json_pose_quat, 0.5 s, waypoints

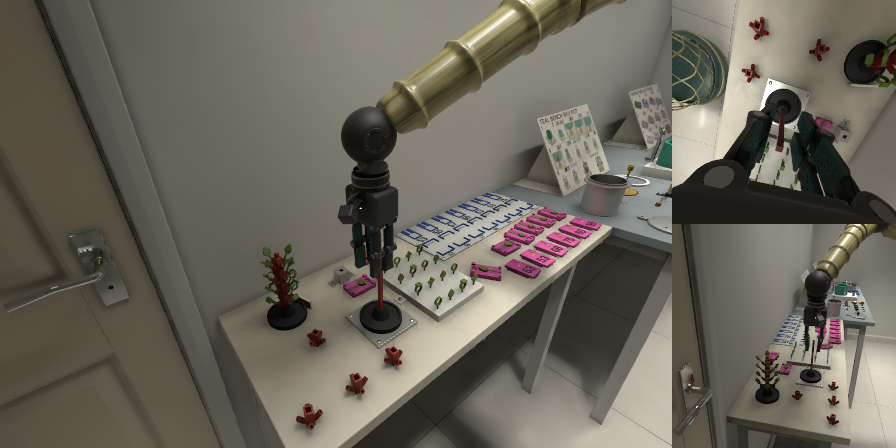R 768 128 166, -2 -1 -100, 100 -2 -2, 30. Camera 400 473 506, 72 -52 -46, -61 -79 -7
{"arm": {"position": [0.768, 0.128, 0.166], "rotation": [0.003, -0.716, -0.698, 0.009], "gripper": 0.030}}

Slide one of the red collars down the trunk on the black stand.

{"arm": {"position": [0.744, 0.165, 0.212], "rotation": [0.044, -0.629, -0.776, -0.023]}}
